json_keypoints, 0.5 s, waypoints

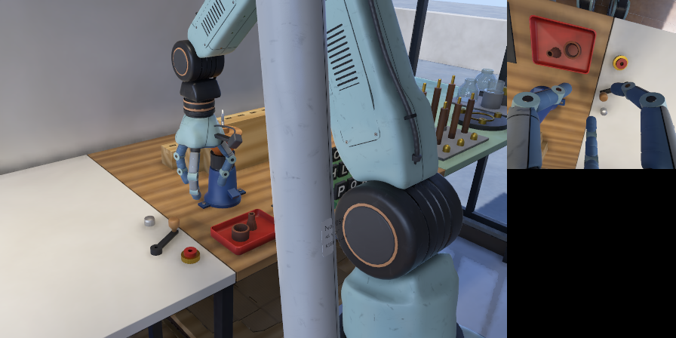R 407 1 128, 0 -1 -100, 30 95 -1, 67, tips 0 -42 146, 36 20 147, -36 20 147. Base. Camera -306 468 552, 69 -59 -42, -64 -77 3
{"arm": {"points": [407.4, 1.8, 247.6, 393.9, -40.3, 127.9, 420.1, 42.5, 127.3], "thumb": [0.0, -41.8, 146.3], "index": [35.7, 20.5, 146.8], "middle": [-35.9, 20.5, 146.7]}, "base": [0.0, 0.0, 0.000]}

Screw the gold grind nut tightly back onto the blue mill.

{"arm": {"points": [356.5, 64.2, 166.9, 342.7, 22.4, 47.0, 369.0, 105.7, 46.8], "thumb": [0.0, -42.6, 146.2], "index": [36.0, 20.7, 146.9], "middle": [-36.1, 20.7, 146.7]}, "base": [-0.3, -0.3, 0.000]}
